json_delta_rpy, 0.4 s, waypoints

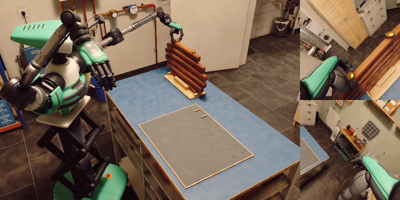R 430 -321 594, 0 0 -100, 88 -48 0, 96, tips 15 -12 123, 21 106 124, 4 106 125, -13 107 122, -28 104 102. L 479 672 317, 0 1 -100, -85 -52 -1, 24, tips 16 -27 125, 24 -66 125, 5 -65 125, -10 -43 56, -22 -42 51. Base. Camera 853 -1064 1096, -26 77 -58, 96 29 -5

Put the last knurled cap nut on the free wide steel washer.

{"right": {"position": {"x": 0.2, "y": 0.2, "z": -0.1}, "rotation": {"roll": 0.1, "pitch": 0.1, "yaw": 0.0}}, "left": {"position": {"x": 1.9, "y": 0.6, "z": 2.0}, "rotation": {"roll": -0.4, "pitch": -1.0, "yaw": 51.3}, "grip": 0.22, "thumb": {"thumb_x": -0.8, "thumb_y": -3.4, "thumb_z": -0.5}, "index": {"index_x": -0.5, "index_y": 0.1, "index_z": -0.5}, "middle": {"middle_x": 1.0, "middle_y": 0.7, "middle_z": -0.5}, "ring": {"ring_x": 0.0, "ring_y": 3.0, "ring_z": 9.5}, "little": {"little_x": 1.0, "little_y": 3.0, "little_z": 8.5}}, "base": {"forward": -0.2, "left": 0.2, "turn_left": 0.0}}
